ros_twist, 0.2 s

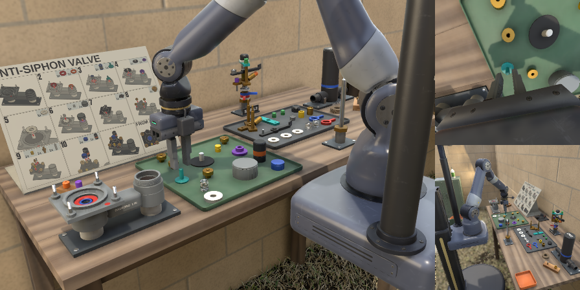R 404 264 54, 1 0 -100, 0 -100 0, 22. Base. Camera -346 723 443, 74 -56 -37, -62 -79 -4

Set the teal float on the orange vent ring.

twist: {linear: {x: 0.001, y: 0.000, z: -0.064}, angular: {x: 0.00, y: 0.00, z: 0.00}}
gripper: {position: 0.022}
cmd_vel: {linear: {x: 0.000, y: 0.000}, angular: {z: 0.00}}
